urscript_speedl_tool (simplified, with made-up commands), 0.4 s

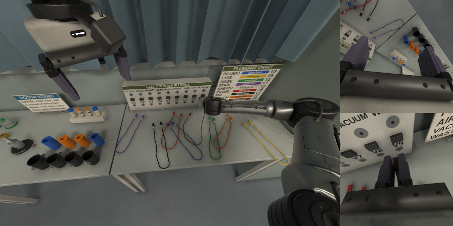R 220 474 545, 5 50 87, 100 0 -6, 12. L -144 128 207, 0 100 0, -76 0 -65, 94. Base. Camera 605, 0 74 67, 100 0 0

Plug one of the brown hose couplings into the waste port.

right: speedl(in_tool([0.091, 0.022, 0.042, 0.29, 0.01, -0.15]), a=5)
right: rq_move(255)
left: speedl(in_tool([0.000, 0.000, 0.000, 0.00, 0.00, 0.00]), a=5)
left: rq_move(0)
set_base([0.000, 0.000, 0.000])
